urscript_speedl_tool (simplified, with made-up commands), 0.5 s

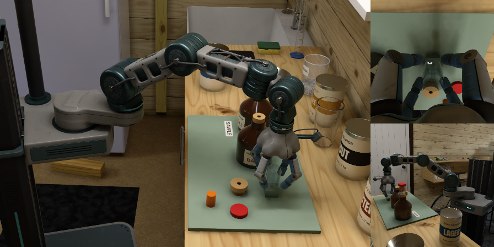R 262 868 1076, 0 100 0, -70 0 -71, 55, tips 0 -37 157, 38 0 157, 0 37 157, -37 0 157. Base. Camera 938, 1 55 84, 100 -3 0

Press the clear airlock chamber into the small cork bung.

speedl(in_tool([0.000, 0.001, 0.018, 0.00, 0.00, 0.00]), a=5)
rq_move(168)
set_thumb([0.000, 0.000, 0.000])
set_index([0.000, 0.000, 0.000])
set_middle([0.000, 0.000, 0.000])
set_ring([0.000, 0.000, 0.000])
set_base([0.000, 0.000, 0.000])
